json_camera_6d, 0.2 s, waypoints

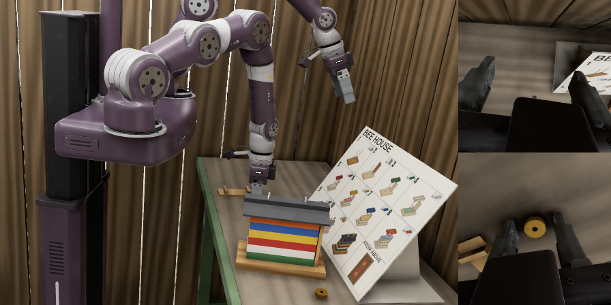R 75 141 1326, -9 95 31, -9 30 -95, 46. L 333 -166 1335, 34 89 30, 2 31 -95, 94. Base. Camera 555, 9 -95 -31
{"right": {"position": [0.075, 0.141, 1.326], "rotation": [0.992, 0.109, -0.056, -0.087, 0.302, -0.949], "gripper": 0.046}, "left": {"position": [0.333, -0.166, 1.335], "rotation": [0.942, -0.324, -0.087, 0.019, 0.310, -0.951], "gripper": 0.094}, "base": [0.000, 0.000, 0.000]}

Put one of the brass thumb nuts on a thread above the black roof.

{"right": {"position": [0.075, 0.141, 1.326], "rotation": [0.992, 0.109, -0.057, -0.087, 0.302, -0.949], "gripper": 0.008}, "left": {"position": [0.333, -0.166, 1.335], "rotation": [0.942, -0.324, -0.087, 0.019, 0.310, -0.950], "gripper": 0.094}, "base": [0.000, 0.000, 0.000]}
